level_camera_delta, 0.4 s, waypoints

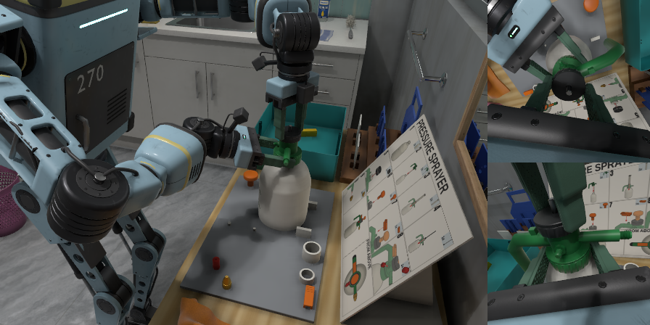R 103 453 727, 96 26 10, 10 1 -99, 63. L 106 389 728, 1 100 -1, 76 0 65, 51. Base. Camera 651, 1 55 84, 100 -1 0

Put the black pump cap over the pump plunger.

R500500500500500500486 L501500501500526500512 B500500500
